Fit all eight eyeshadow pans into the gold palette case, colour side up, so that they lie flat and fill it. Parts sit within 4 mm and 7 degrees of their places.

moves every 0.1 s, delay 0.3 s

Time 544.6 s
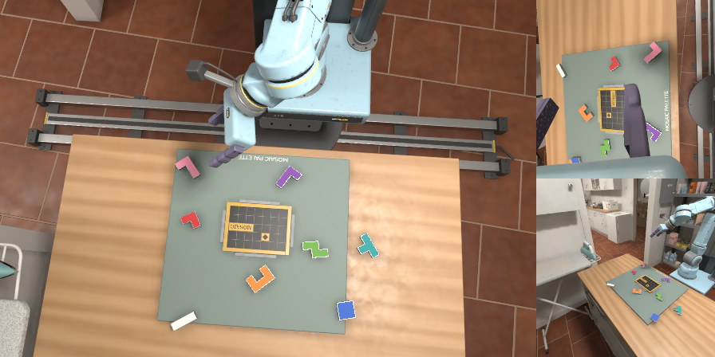C577 R470677316437575482493518598072e521634404

hold
B500497500
B500490500
B500480500
B500469500
B500460499
B500453499
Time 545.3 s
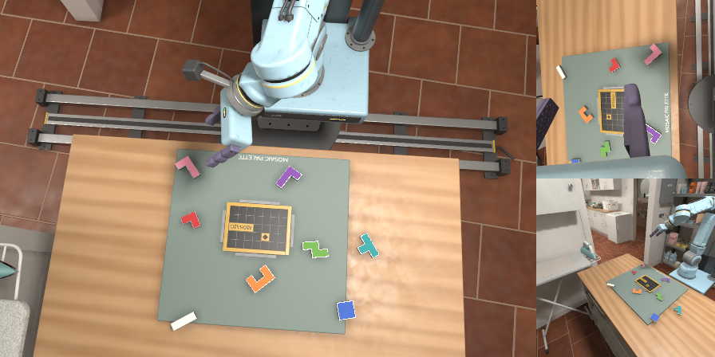C577 R467677316436575482493518598072e520634404

B500446499
B500441499
B500437499
B500436499
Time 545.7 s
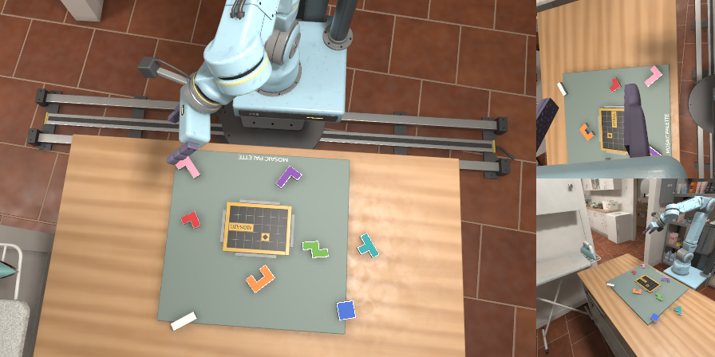C577 R446677317436575482493518598072e497634406

B500435500
B501436500
B501439499
B500443499
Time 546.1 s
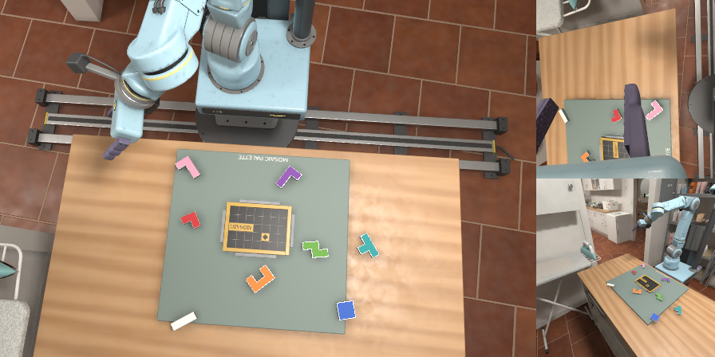C577 R421677319436575482494518598072e476634407

B500449499
B500457499
B500466500
B500475500
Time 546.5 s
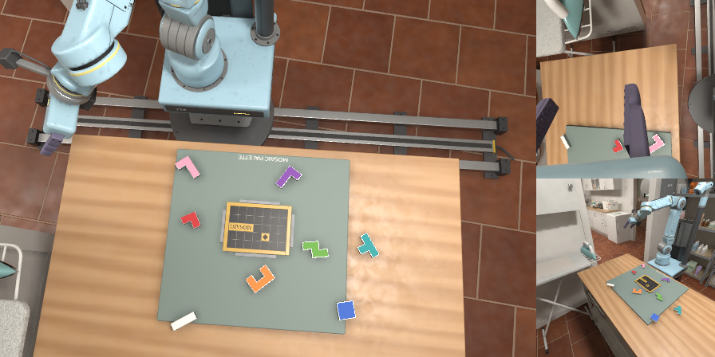C577 R394677321436575482494518598072e449634409

B500485500
hold
hold
hold
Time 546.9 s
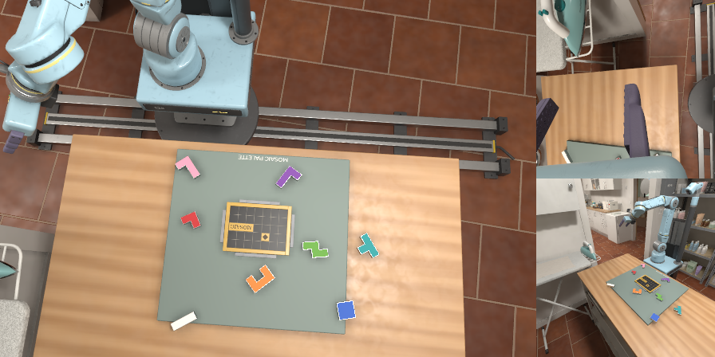C577 R379677322436575482494518598072e432634410

hold
hold
hold
R500502500
R500508500e500508500
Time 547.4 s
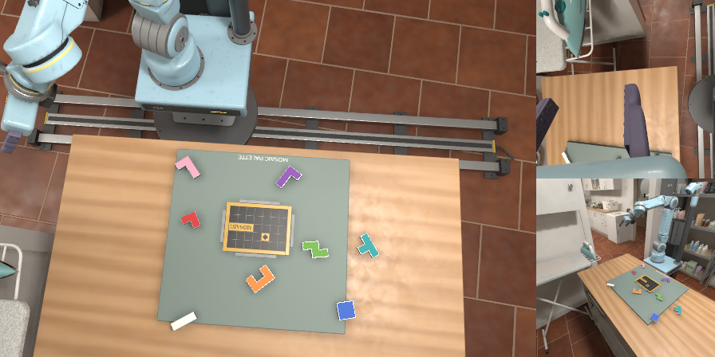C577 R380677322436575482494518598072e432634410

R500516500e500517500
R500522500e500521500
R500525500e500520500
R500525500e500520500
R500522500e500521500
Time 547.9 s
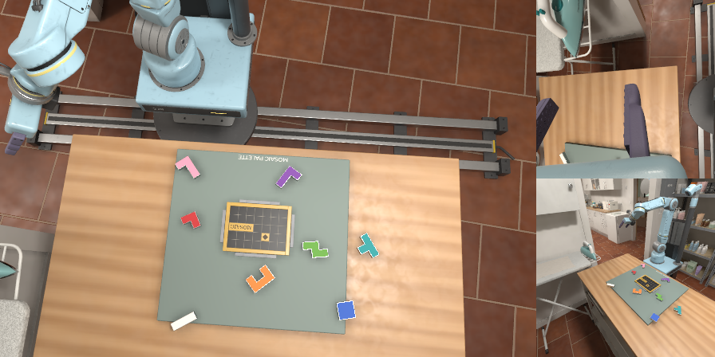C577 R380682322436575482494518598072e432640410

R500520500e500521500
R500519500e500521500
R500520500e500521500
R500519500e500521500
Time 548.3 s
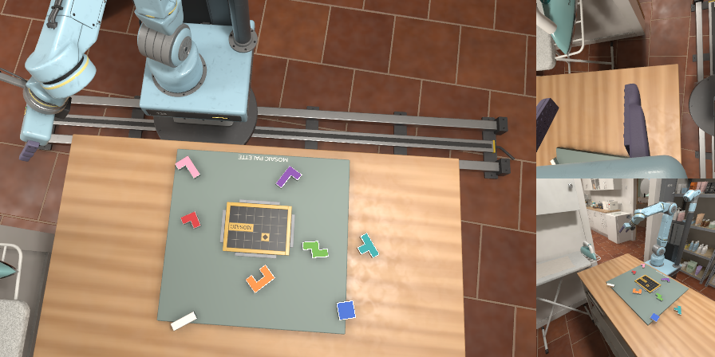C577 R380692322436575482494518598072e432649410

R500515500e500521500
R500507500e500513500
hold
R500500500
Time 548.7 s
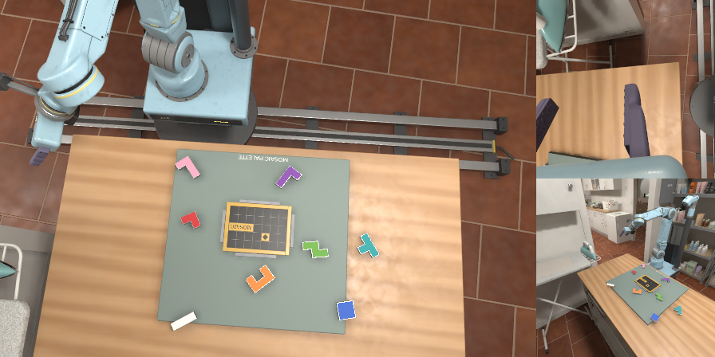C577 R380701322436575482494518598072e432658410

hold
hold
R508504496501499501478
R518507490501497502500
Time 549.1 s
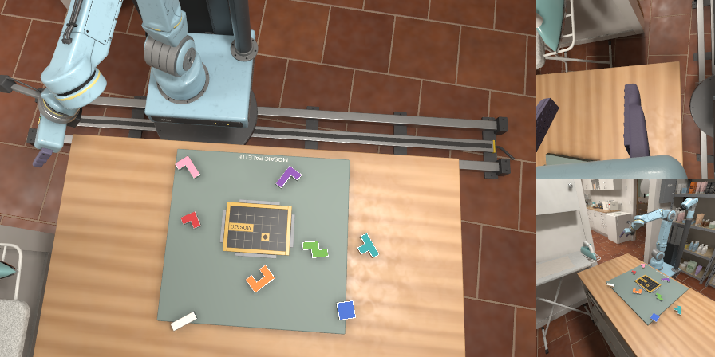C577 R380702322436575482494518598072e432659410

R528511484502495503500
R535513482503495504500
R540516479503494504500
R544517477503494504500
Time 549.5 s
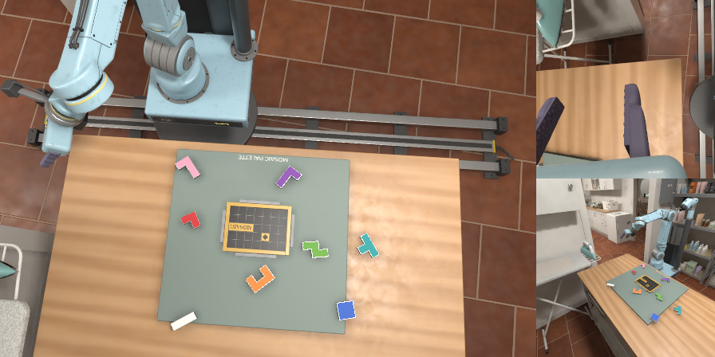C577 R384703320436574481491517598060e432659409

R544518476502494505500
R544519476502494505500
R543519477502494504500
R543520476502494504500
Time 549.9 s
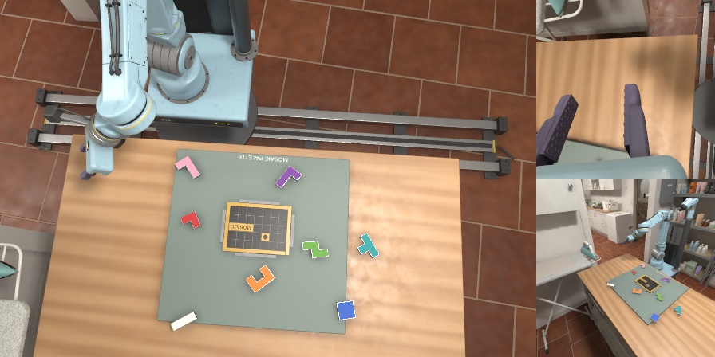C577 R403710309432570479481511597050e429659398

R544522476502494504500
R544523476502494504500
R542524478502494504500
R539527479502495504500
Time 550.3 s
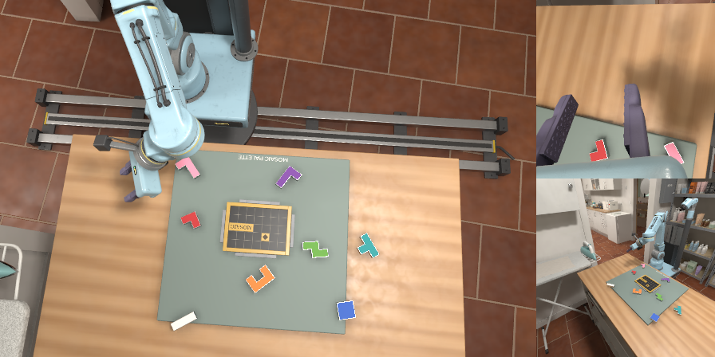C577 R422719299430566474471507596050e428660381

R534529482501495504500
R527528485501495504500
R518525491
R509521495500498501500
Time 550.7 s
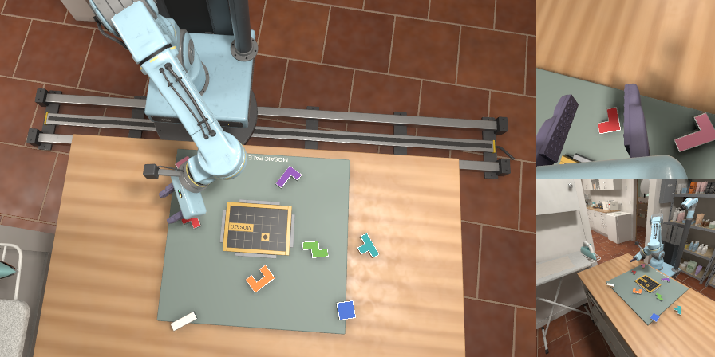C577 R440730290428563470463502593050e432666362

R502512498
hold
hold
hold
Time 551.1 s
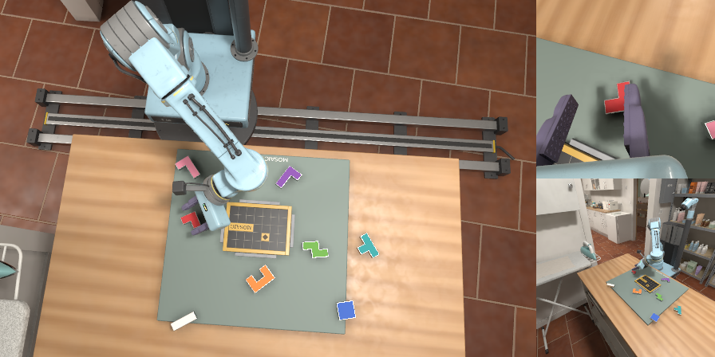C577 R447740286427560467459500591050e435670354

R499513502501500500497
R498525503e498507487
R499524502e498507487
R500515501
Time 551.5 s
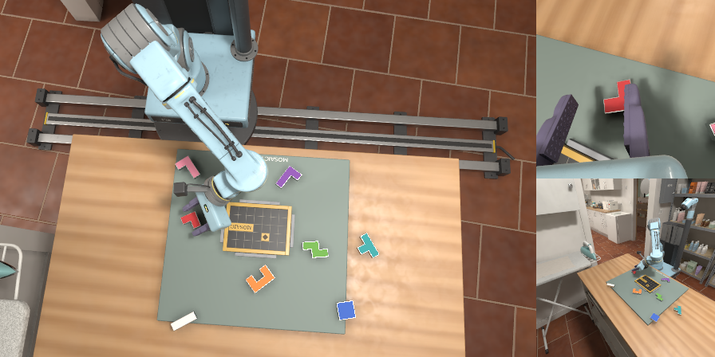C577 R446741286427560467459500591050e435670354

R500508501
R500506500
hold
hold
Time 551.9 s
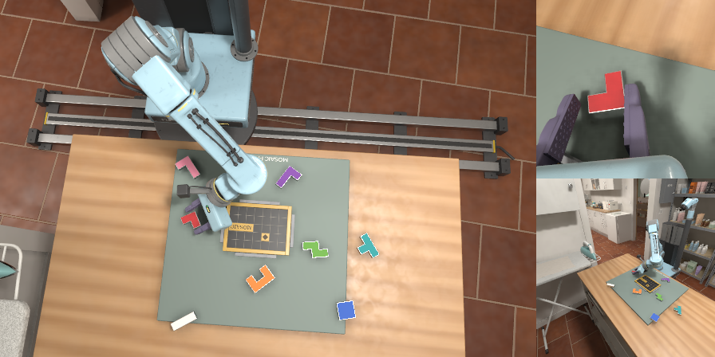C577 R446750287427561468459500591047e434673349

hold
R500500500500500500480
hold
R500500499
hold
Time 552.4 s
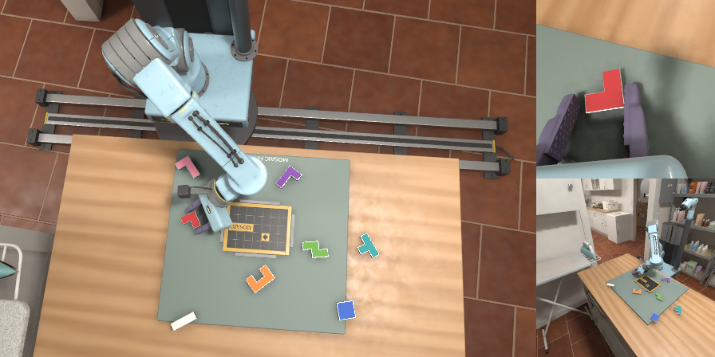C577 R446751287427561468459500591047e434673349

R500499500
R500493500
R500486500500499500500
R503483498500493500500
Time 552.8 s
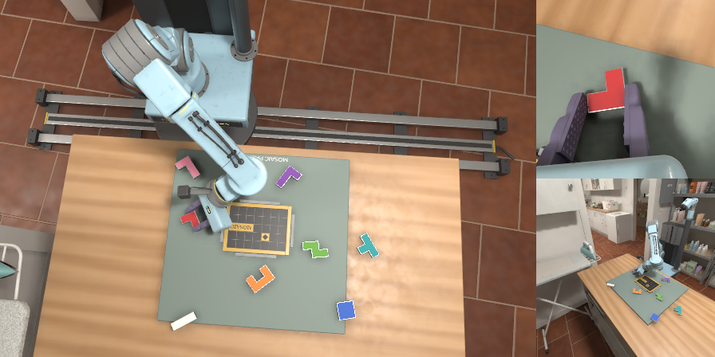C577 R446751287427561468459500591038e434673349

R505484496500485500500
R507487493499478500500
R509489492499475500500
R510492492500473500500
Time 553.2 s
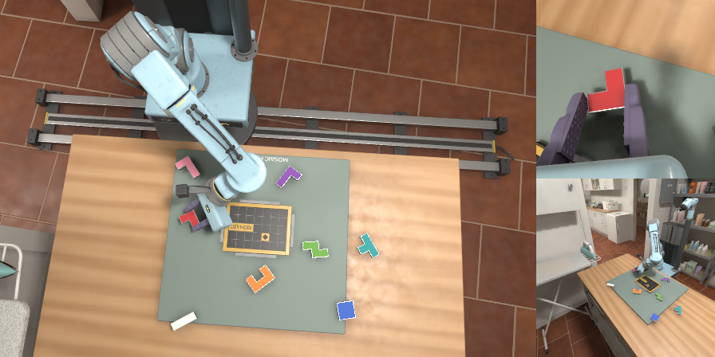C577 R447746286429561464455500589038e434671352

R510494492500472500500
R510496492500472500500
R510497492500473499500e488493519
R510497492500473499500
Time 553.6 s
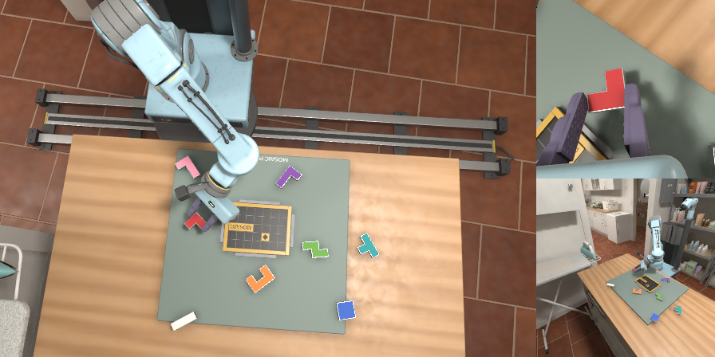C577 R451741283449560439423499564038e429665365

R509497492500473500500
R510498492500473500500
R510499492500472500500
R510498492500472499500
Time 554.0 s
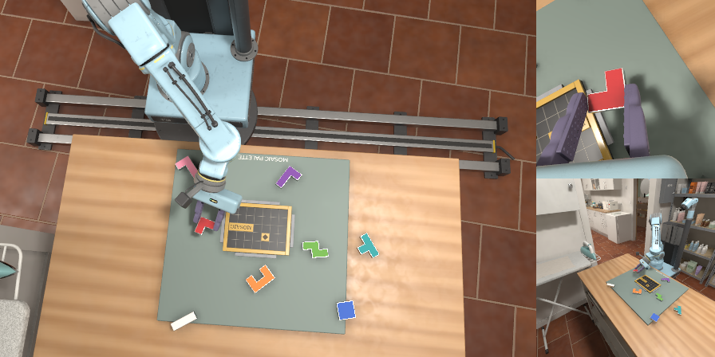C577 R455740279474560425405500532038e426663371

R510499493500473499500
R509500492500474500500
R509501493500475500500
R509501493500474500500
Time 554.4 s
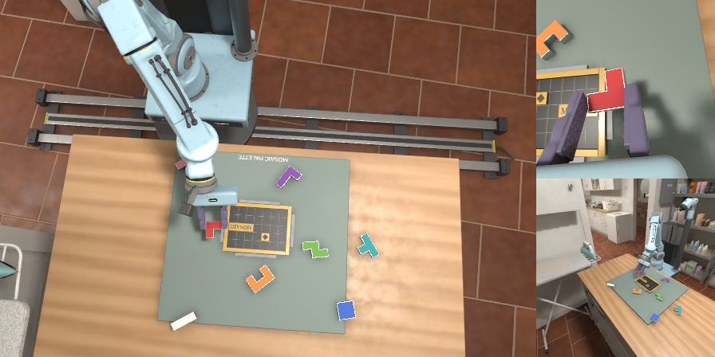C577 R460739276511560421401500486038e422662375

R508500492500473500500
R509500492500473499500
R509501492500473499500
R509502492500473500500
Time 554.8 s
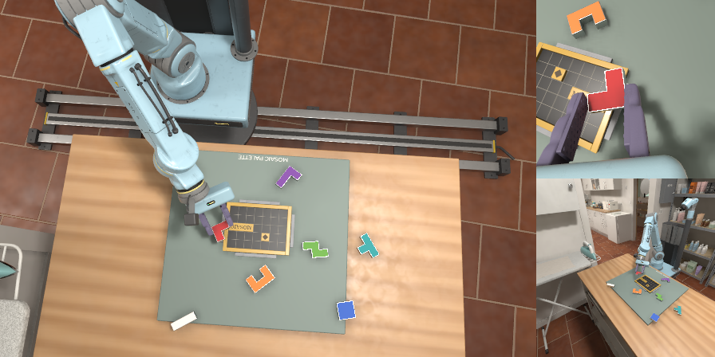C577 R464739273540561431414499449038e407666367

R510503492500472500500e486519471
R510504493500473500500
R510505493500473500500
R508506493501475500500e497521468
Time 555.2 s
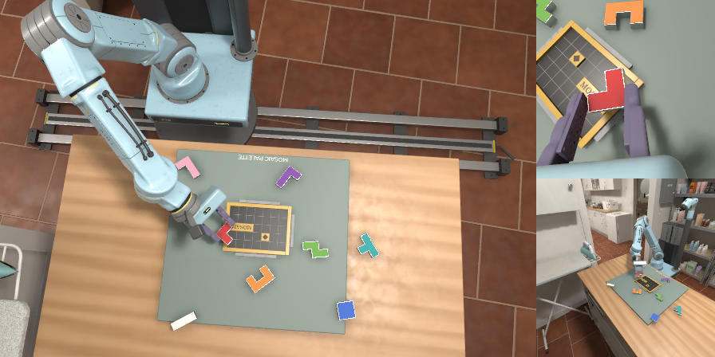C577 R468740270564561453442499419038e396674355

R507507494501478500500e503519471
R507508497500482500500
R505510497500487500500
R502507498500493500500
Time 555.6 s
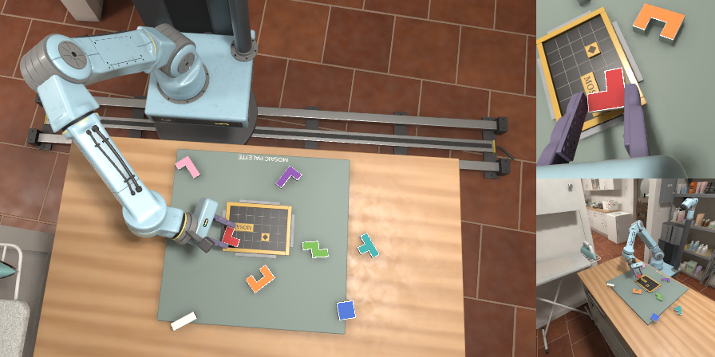C577 R472742267577561482477500403038e395683341

hold
hold
hold
R500500500
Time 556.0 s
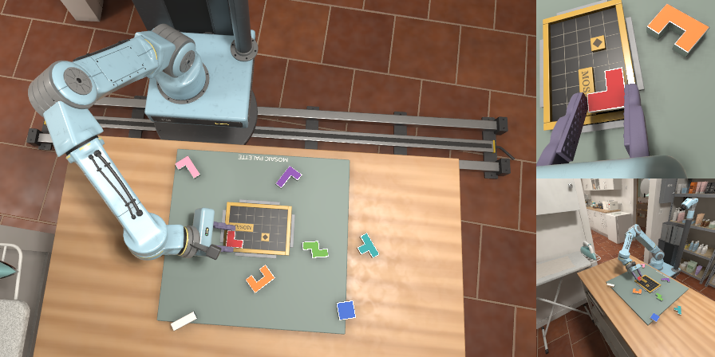C577 R474745266579561495494500400038e395688336

R500501501
R501504501501500500500
R501506502
R501508501501500500500
R500507501e504500498
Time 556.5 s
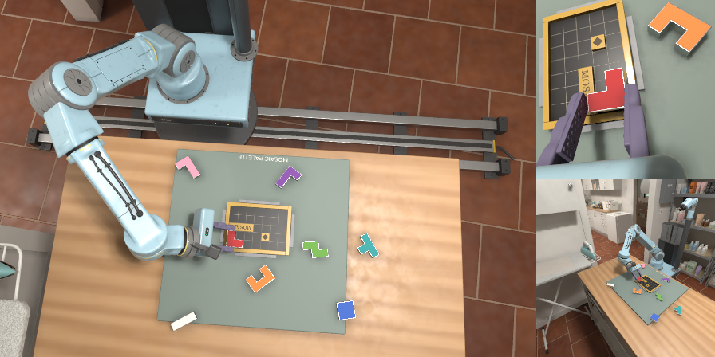C577 R474745266579561495494500400038e395688336

R500506500e506498499
R500504500e505498499
R499504499
R498503499
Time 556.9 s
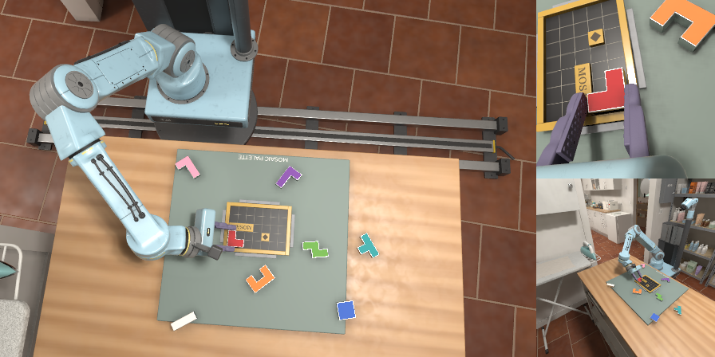C577 R474748267579561496494501400038e396688335

hold
R499501500
hold
hold
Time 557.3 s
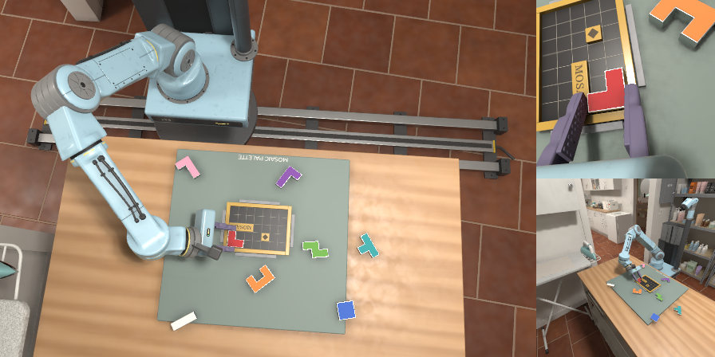C577 R474749267579561496494501400038e396688335

R500501500500500501532
hold
R500500499
R500500499
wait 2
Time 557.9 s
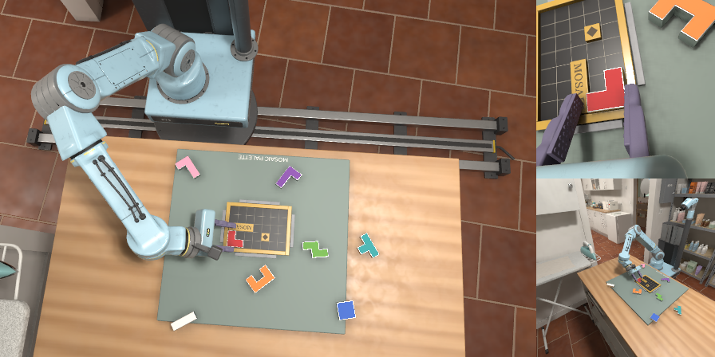C577 R474750267579561496493501400050e396688335

R500499500
R500497500
R500492501500499500500
R499485503500498500500
R495481510500496500500
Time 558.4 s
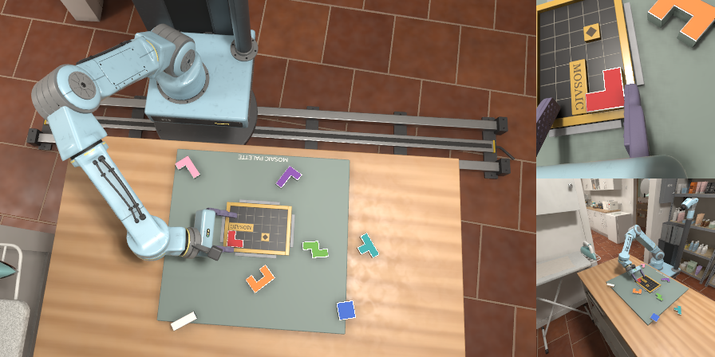C577 R474750266579561496493501400070e396688335

R488481525500490500500
R481485538500484500500
R477490547500480500500e481493521
R476495550500479500500
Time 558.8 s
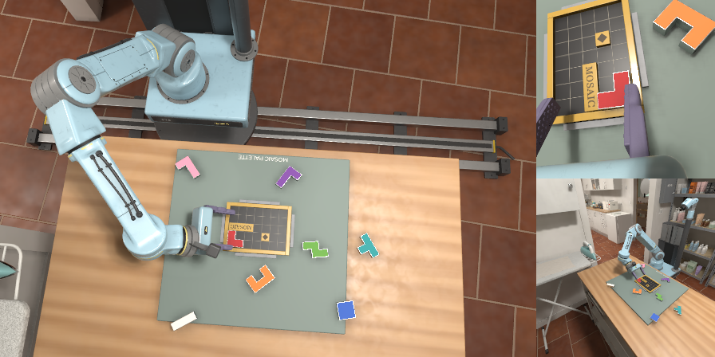C577 R472743270579561500499501400070e396684340

R474499551500478500500
R475503550500478500500
R477507546500480500500
R482510538500483500500e488499510
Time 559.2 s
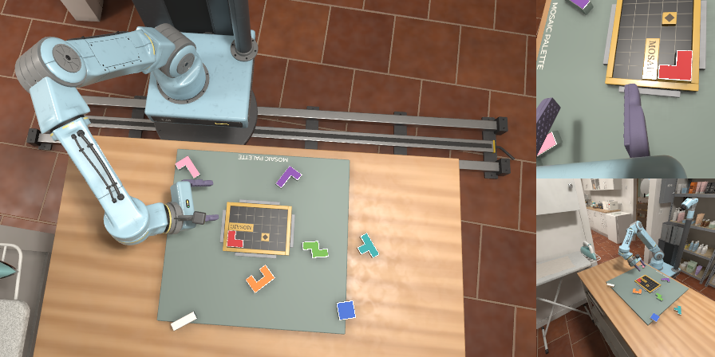C577 R462739290576561522527501404070e388680349

R488513526500488500500
R493513515500493500500
R497508506
R499502501
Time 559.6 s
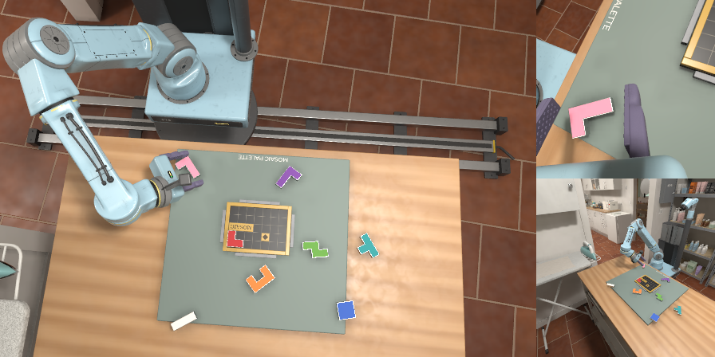C577 R453742308567561541552500415070e384679354

hold
hold
R500500500
R500500500500499500496
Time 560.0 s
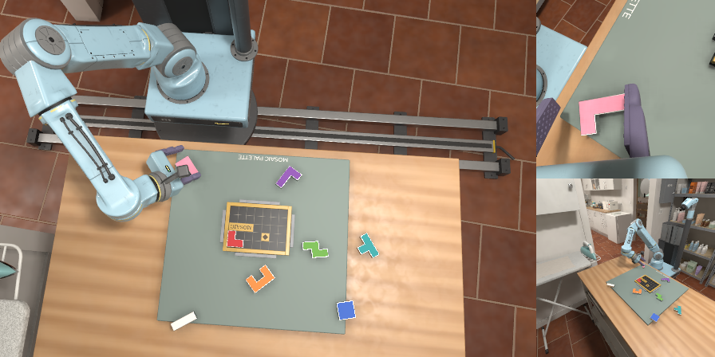C577 R452745311566562543555500417070e383680354

R500504500
R500508499
R500510499
R500511500
R500509501
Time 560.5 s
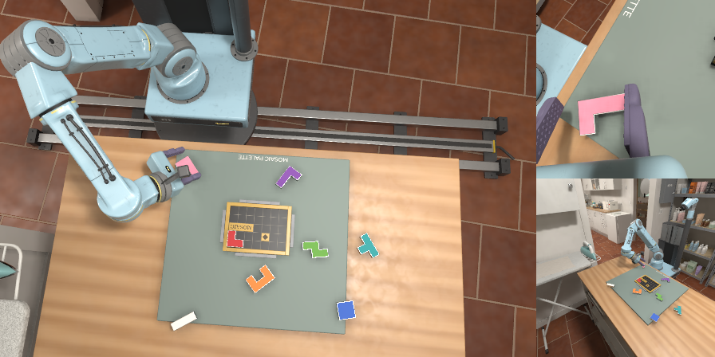C577 R452746310566561544556500417066e383681353

R500506500
hold
hold
R500500500
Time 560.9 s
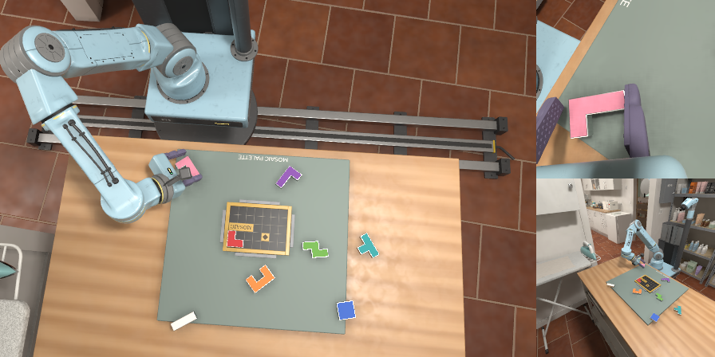C577 R452750311566561544556500417066e382682352

hold
R500500500500500500481
hold
R499500501
hold
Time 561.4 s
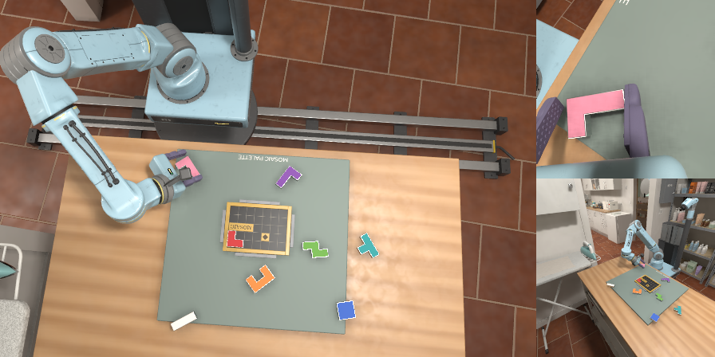C577 R452750310565561544556500417065e382682351

hold
R500494500
R501487500500501500500
R504484496500506500500
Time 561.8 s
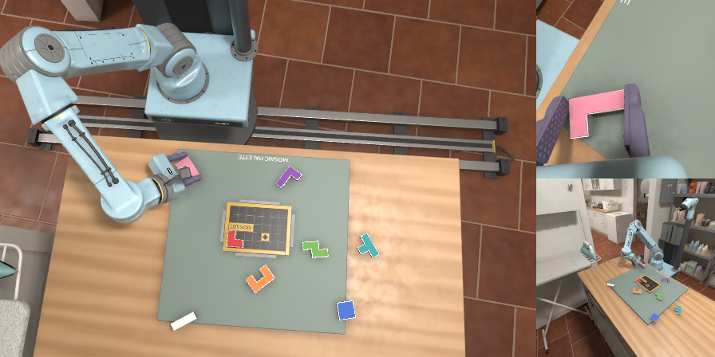C577 R452750311566561544556500417058e382682351

R508483490500513500500
R513485486500519500500
R516489484500524500500
R516493482500527499500e511487517
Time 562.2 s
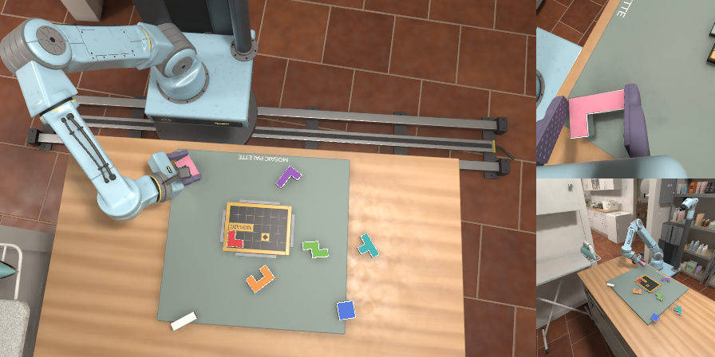C577 R453744308569562537547500412058e385678356

R516494481500527499500e512488517
R517495480500527500500e517487516
R517496481500527500500e520487516
R516497482500527500500e520488514
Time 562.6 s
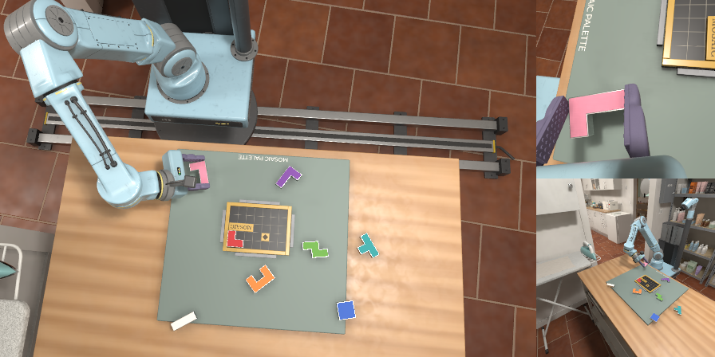C577 R460740301578561509511500401058e390672363

R516497481500528500500
R517498481499528500500
R517499481499528500500
R516499482500527500500
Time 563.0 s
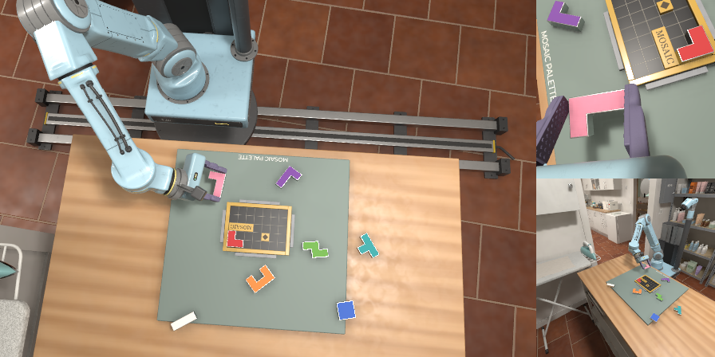C577 R467739294576562481476501403058e397669367

R516500482500527499500
R516500482500527500500
R516501482500527500500
R518501482499527500500
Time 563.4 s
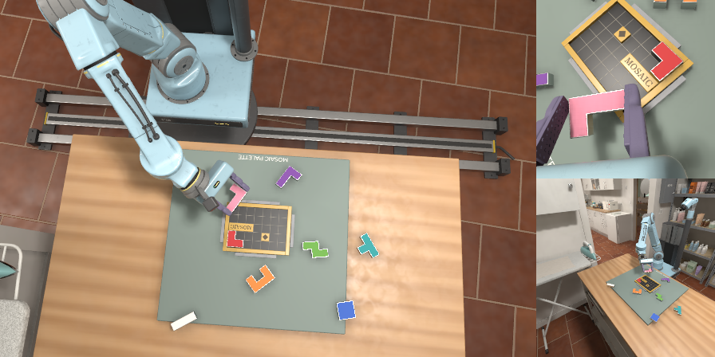C577 R475739284560561449435500424058e408665370

R515502481500527500500
R516503483500527500500
R516504483500527500500
R515506483500526500500
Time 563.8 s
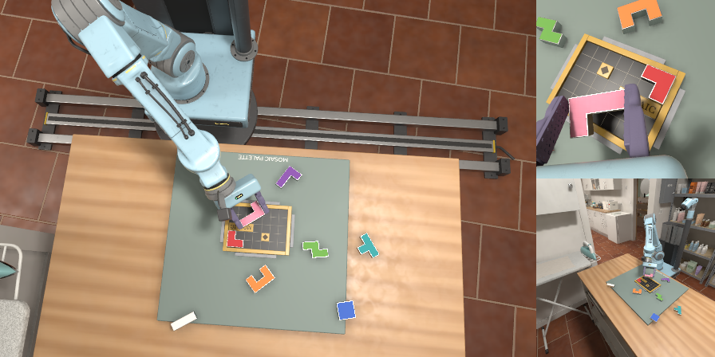C577 R481739277538561431412500452058e414665365

R514507486500523500500
R511508490500518500500
R508510493500512500500
R505507496500507500500
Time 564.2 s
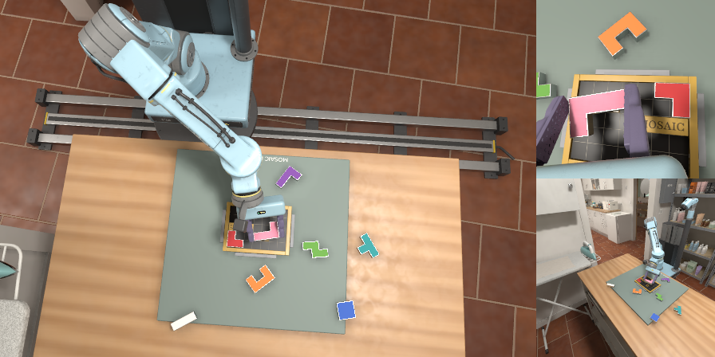C577 R487741269508562422401500490058e425669354

hold
hold
hold
R499504499500500501500
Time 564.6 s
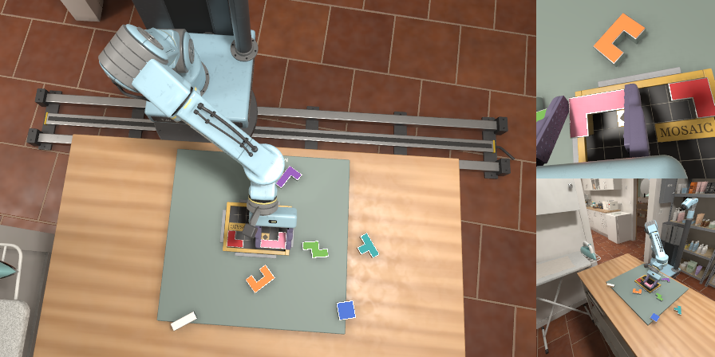C577 R490744267495562422400500506058e433674347

R499508498
R499509498
R500508500e498504494
R500506500
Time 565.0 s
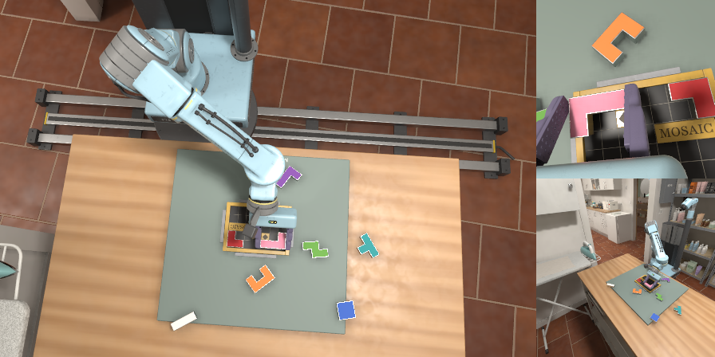C577 R490745266495562422400499506058e433674346

R500505500
R501504500
R501504500
hold
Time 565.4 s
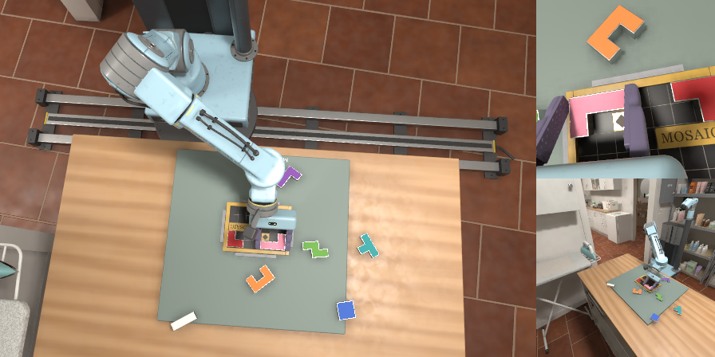C577 R490749266495562422400499506058e433676344

R500501500
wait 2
R500501500501500500510
R500501500501500500505
hold
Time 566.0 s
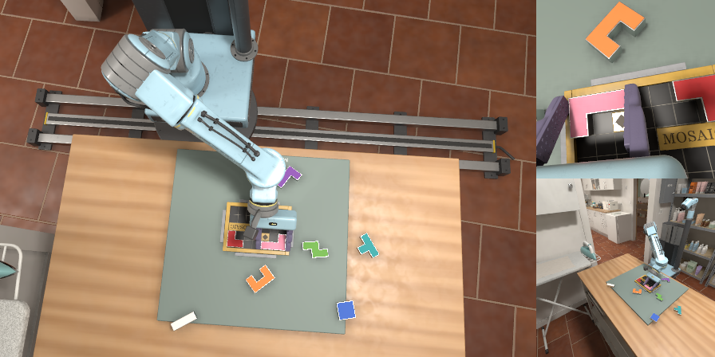C577 R490749266495562421400499506058e433676343

hold
R500499500
R499496500
R501491499
R503484497499499500500
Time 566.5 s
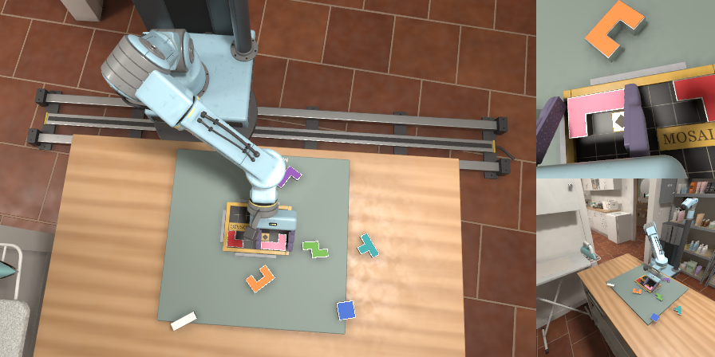C577 R490750266495562422400499506063e433676343

R511481491499498500500
R522482481499497500500
R533488473499496500500
R539491468498495500500
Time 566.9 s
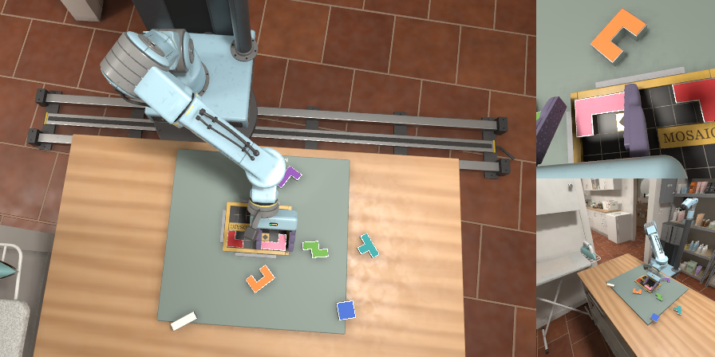C577 R491745265496562421400499505063e433675345

R541494467497494500500e523526472
R542497465497494500500e525530472
R541500466497495500500e529532474
R541502467497494500500
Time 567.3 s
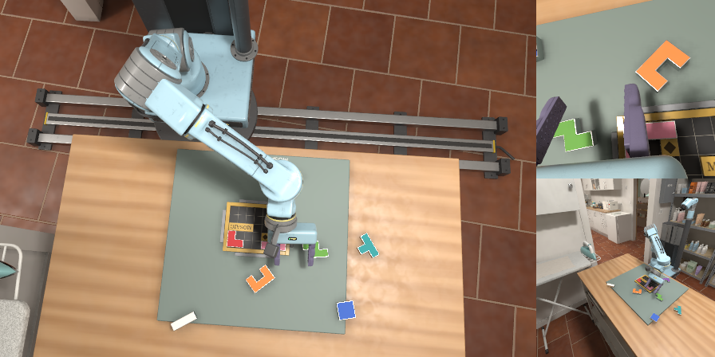C577 R506739253501560420400500499063e442684335

R540505467497494499500
R535508471498495499500
R528511477498496500500
R520513484498497500500
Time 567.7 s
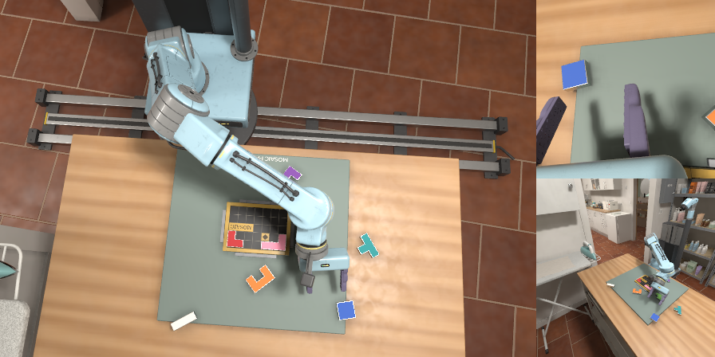C577 R522739240507558419400499491063e452695326

R511510491
R504505497
hold
R500500500
